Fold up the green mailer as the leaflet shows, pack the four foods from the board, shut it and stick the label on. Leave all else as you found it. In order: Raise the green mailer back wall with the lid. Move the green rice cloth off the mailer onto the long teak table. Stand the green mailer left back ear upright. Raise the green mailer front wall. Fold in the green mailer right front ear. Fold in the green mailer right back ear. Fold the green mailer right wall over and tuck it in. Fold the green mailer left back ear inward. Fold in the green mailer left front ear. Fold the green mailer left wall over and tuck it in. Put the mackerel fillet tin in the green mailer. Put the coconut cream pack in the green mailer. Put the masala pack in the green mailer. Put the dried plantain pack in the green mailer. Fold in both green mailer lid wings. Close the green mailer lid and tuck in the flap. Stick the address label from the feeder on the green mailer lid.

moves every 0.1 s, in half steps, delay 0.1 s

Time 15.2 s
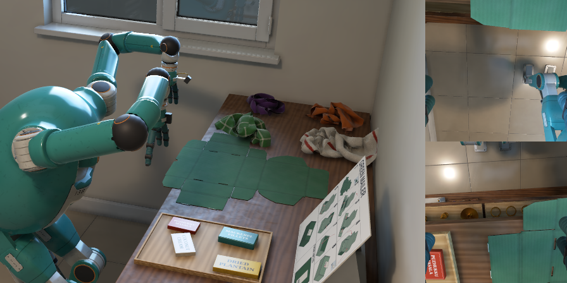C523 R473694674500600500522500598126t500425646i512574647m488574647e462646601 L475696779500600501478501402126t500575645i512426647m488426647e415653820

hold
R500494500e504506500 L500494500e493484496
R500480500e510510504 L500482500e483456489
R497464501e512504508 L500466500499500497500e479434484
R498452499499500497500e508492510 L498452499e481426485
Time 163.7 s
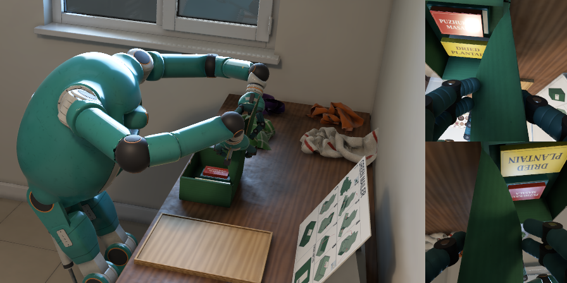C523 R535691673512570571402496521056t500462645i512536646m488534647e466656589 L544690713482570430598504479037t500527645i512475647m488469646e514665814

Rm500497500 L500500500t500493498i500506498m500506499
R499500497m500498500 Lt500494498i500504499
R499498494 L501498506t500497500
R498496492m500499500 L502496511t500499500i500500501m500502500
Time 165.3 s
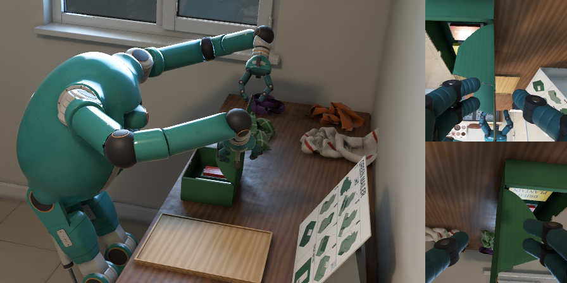C523 R537682647509574566401510502057t500462645i512536646m488536646e460651585 L551662733490577437598497481033t500526646i512475647m488475647e510650820

R533524500481464474500 L485428450521496485500
R532524502483464475500 L481458426527498487500
R529528507485462476500 L478478408531498489500
R523528512486462477500 L477490398533498490500
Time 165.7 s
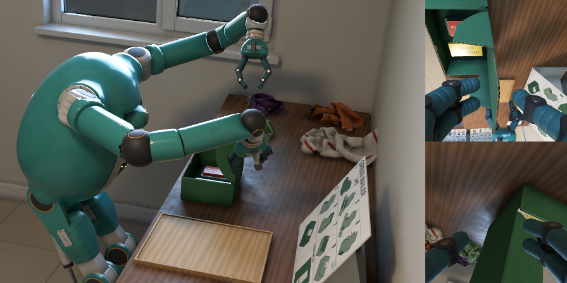C523 R545688647505581558408527471057t500462645i512536646m488536646e470653592 L547649721501588453598489481033t500526646i512475647m488475647e517638807

R518528521488462478500 L477494395533498490500
R512530529490462479500 L475496394533498490500
R508534536491462480500 L474496396533498490500e496438369
R504536543493460481500 L476498397533498490500e476432366
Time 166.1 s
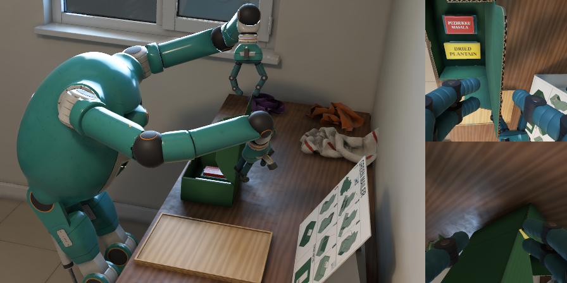C523 R548694652502585553427537443057t500462645i512536646m488536646e476655597 L542648698508597477597487480033t500526646i512475647m488475647e523628779

R499536549495458482500 L483496423523498491500e472448402
R497536550496460483500 L493498467509500494500
R497538553495460485500 L499500497501500498500
R499534554494460484500
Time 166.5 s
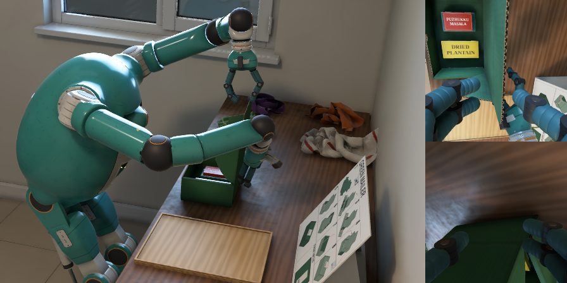C523 R548703662497587549454543422057t500462645i512536646m488536646e481660602 L539647685513599491597485479033t500526646i512475647m488475647e518617758

R497538553494460484500
R496538552495458485500
R494540543497466486500
R489546529498480492500
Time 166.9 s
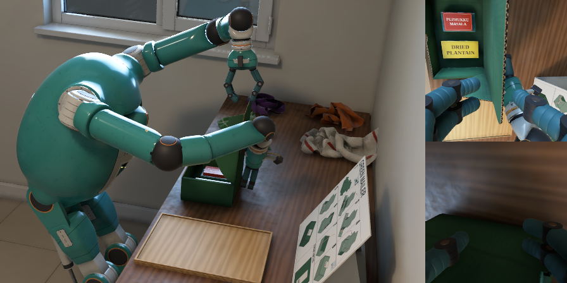C523 R547711674493589544485543411057t500462645i512536646m488536646e487664610 L539647685513599490597485479033t500526646i512475647m488475647e518617759

R483554515499490497500
R479558508e488522492
R483542504
R492518502
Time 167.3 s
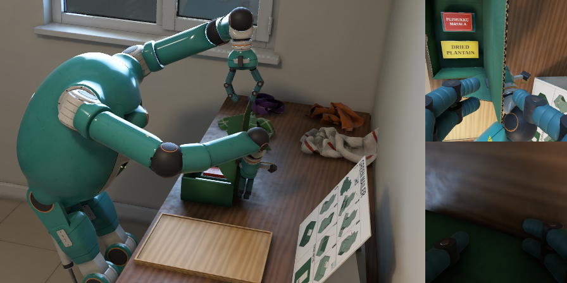C523 R543722677492590543493543410057t500462645i512536646m488536646e486669611 L540647686513599490597485479033t500526646i512475647m488475647e518617759

hold
hold
L502502501t500499500i500501500m500502500
L508516498499498502500t500495500i500505500m500506500
R500498500500498500500 L515532495501494503500
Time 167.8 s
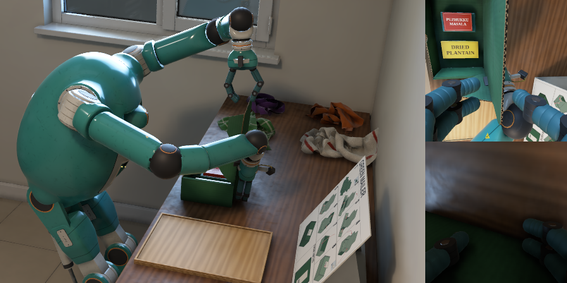C523 R543724677492590543493543410057t500462645i512536646m488536646e485670610 L540647686513599490597485479033t500526646i512475647m488476647e518617759

L511536498t500495500i500505500m500506500
R499500502500498500500 L503532499t500495500i500505500m500506500
R499500502500496500500 L500530500t500495500i500505500m500506500
R499498502 L500528500t500495500i500505500m500506500
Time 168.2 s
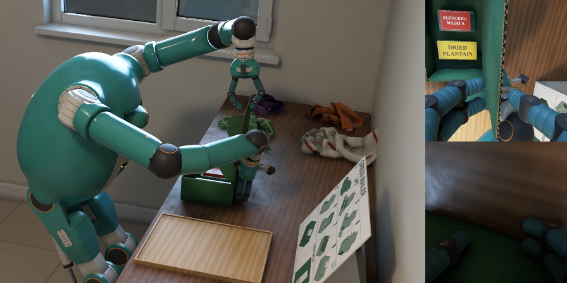C523 R543724678491590543494543410057t500462645i512536646m488536646e486670610 L542654685512599491597487481021t500520646i512481647m488482647e520620759

L500516500t500495500i500505500m500506500
Lt500495500i500505500m500506500
Lt500495500i500505500m500506500
Lt500495500i500505500m500506500
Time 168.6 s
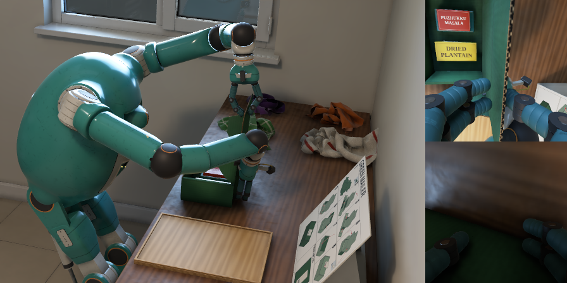C523 R542723678491590543495543410057t500462645i512536646m488536646e486670611 L542658685512599491597486482009t500514646i512487647m488489647e521622760

Lt500495500i500505500m500505499
L499500502499500497500t500499500i500505500m500502499
L491502504496500481500t500498499i500501500m500503499
L481502504492500464500t500490495i500506497m500510496
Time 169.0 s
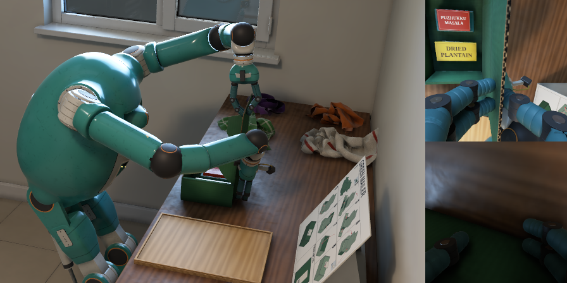C523 R542723678491590543495543410057t500462645i512536646m488536646e486670611 L541658685513599491597486481001t500510646i512492647m488493647e521622760

L475504506492500457500t500480490i500512494m500516493
L475504506493500455500t500475486i500517491m500520490
L471508505492500457500
L468512506492500457500
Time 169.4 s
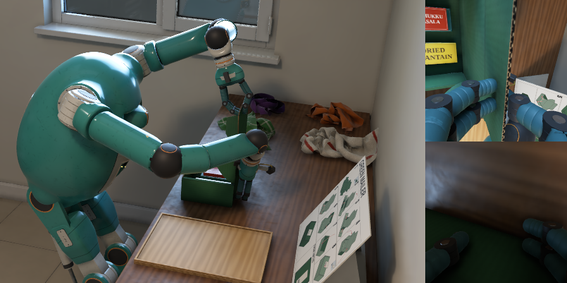C523 R542723678491590543495543410057t500462645i512536646m488536646e486670611 L537659686542589485588455483000t500510646i512493646m488494647e520619767

L467518507493500455500
L472528506493498455500
L480538506493498455500
L488550504493500455500i500514493m500518491
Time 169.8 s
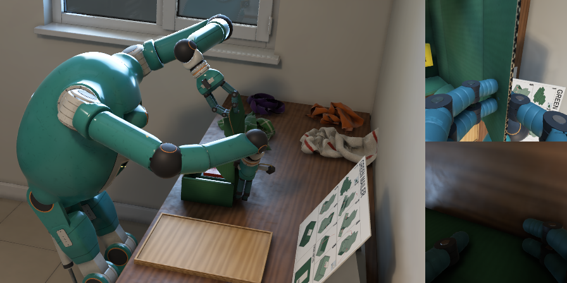C523 R542723678491590543495543410057t500462645i512536646m488536646e486670611 L531660687570568480567427488000t500510646i512495645m488495646e518616767

L498562503495500456500e504520446
L505566503494498458500e494508432
L513566501495498456500e486504418
L518564502495498459500e482512410
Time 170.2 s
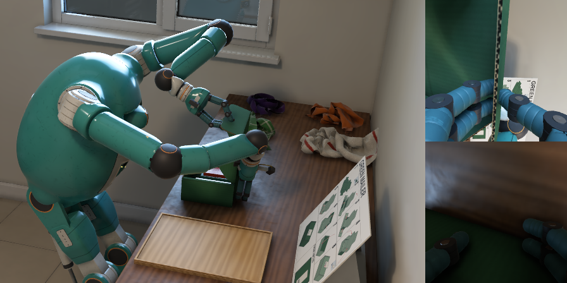C523 R542724678491590543495543410057t500462645i512536646m488536646e486670611 L529670687589539476538408493000t500509645i512495645m488495647e518618756

L513544501496498476500e488514440
L508520503500498493500i500515492m500521488
hold
hold
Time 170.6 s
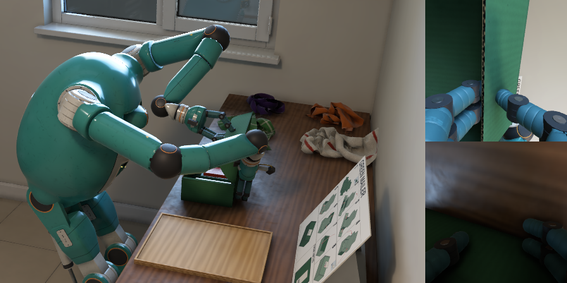C523 R542723678491590543495543410057t500462645i512536646m488536646e486670611 L531677687595519474519402497000t500508644i512493646m488493648e516620744

hold
L500492504507498523500t500484492i500513494m500517491e494466532
L494476506509498546500t500494498i500504498m500506497e492446568
L491468506511498554500t500501500i500499500m500499500e492450583
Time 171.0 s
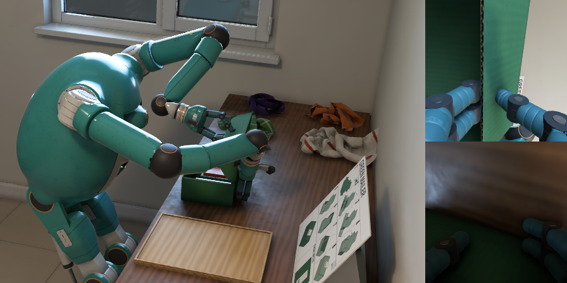C523 R542723678491590543495543410057t500462645i512536646m488536646e486670611 L531676687594525475524403495000t500507644i512493647m488493648e515617746

L492466505511498554500t500502500i500498500m500498500e494464579
L494462501511500554500t500504500i500498499m500498499e493474571
L494458501510500551500t500504500i500497499m500497499
L487452501508500550500t500515501i500488500m500486499
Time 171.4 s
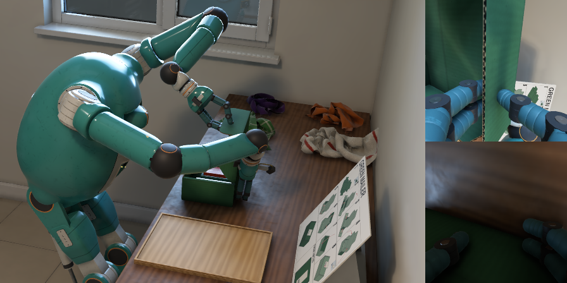C523 R543723678491590543495543410057t500462645i512536646m488536646e486670611 L528670688577561479560421489002t500510644i512491647m488490648e513608763

L481444500508500548500t500523501i500480500m500481499
L495436497507500540500t500524501i500478500m500476499
L518432495508498531500t500514500i500483500m500483499
L549436491508496524500t500506500
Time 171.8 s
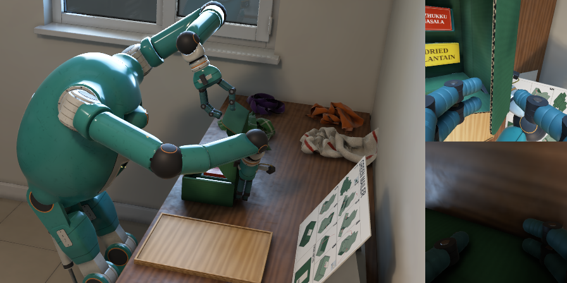C523 R542723678491590543495543410057t500462645i512536646m488536646e486670611 L525658688551585484583447484040t500531645i512474647m488474647e512605770

L571452486508498521500
L583498484508500529500m500499500
L581542485506500532500
L551540490504500519500
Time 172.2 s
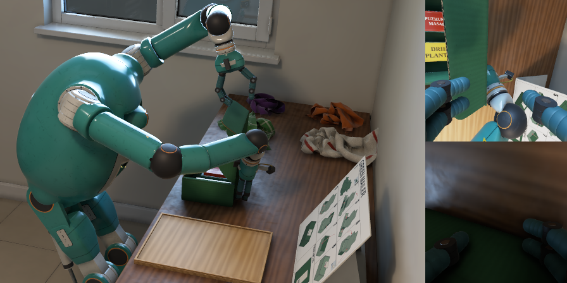C523 R542723678491590543495543410057t500462645i512536646m488536646e486670611 L538650686532594490593467483055t500537645i512465647m488464646e514608764

L518514497
hold
hold
L480524506501498503500e501498510
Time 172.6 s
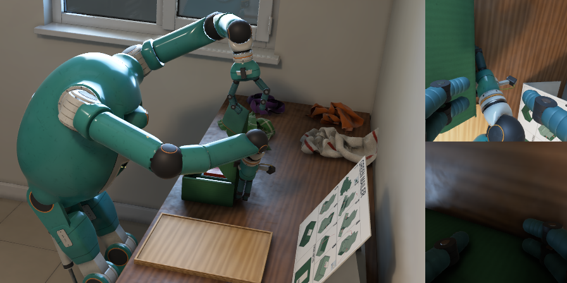C523 R542723678491590543495543410057t500462645i512536646m488536646e486670611 L545655684523597492595476482055t500537645i512465647m488464646e516613760

L458544511500496507500
L445540512501498506500
L439530513501500503500
L438530512
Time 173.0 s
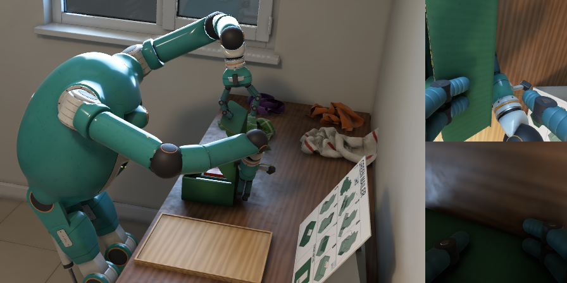C523 R543723678491590543495543410057t500462645i512536646m488536646e486670611 L537662686520598493596479483055t500537645i512465647m488464646e517613763

L439536511
L444542509i500498500
L451548509
L470558507i500496500
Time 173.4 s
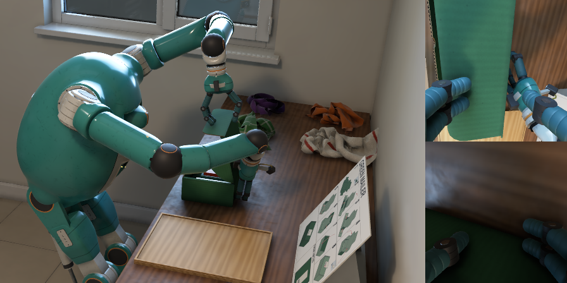C523 R542723678491590543495543410057t500462645i512536646m488536646e486670611 L524669689521598493596478483054t500537645i512466646m488464646e517613767

L486560503i500496501
L497544501
hold
L500502500
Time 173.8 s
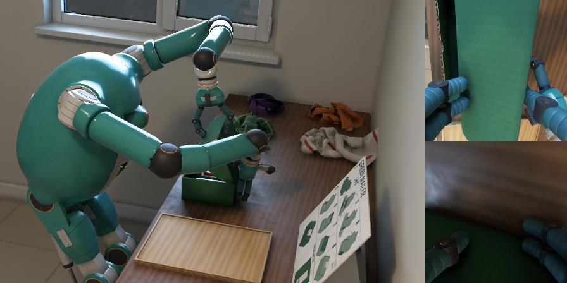C523 R542723678491590543495543410057t500462645i512536646m488536646e486670611 L519680690520598493596479483057t500537645i512462646m488464646e519617767

Li500501500
hold
Li500502500
L494514501
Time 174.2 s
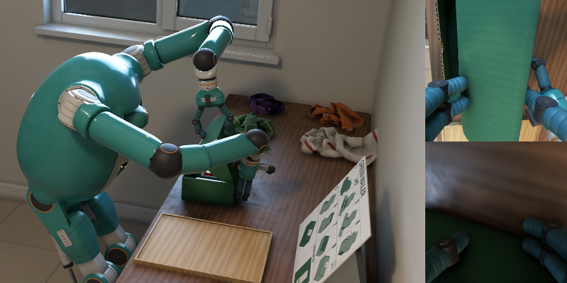C523 R542723678491590543495543410057t500462645i512536646m488536646e486670611 L519680690520598493596479483058t500538645i512462647m488464646e519617767

L483536504500500500500t500499501
L472552506499500494500i500502500
L469554508498500485500i500503500e499498487
L467554507496500476500t500498500e497494479
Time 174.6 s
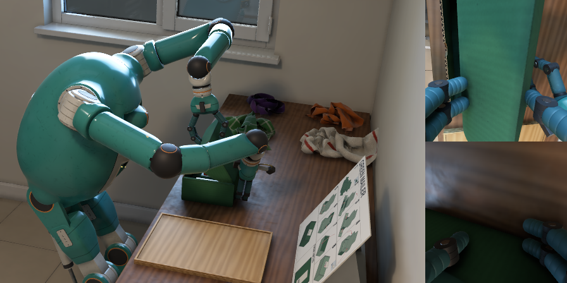C523 R542723678491590543495543410057t500462645i512536646m488536646e486670611 L515688690523597492596476484059t500539646i512462647m488463646e520619766

L469554508497500472500t500496499m500502500
L474558507496500469500t500493499i500505500m500505500
L477564507494500468500
L482552505494500475500i500506499m500506499
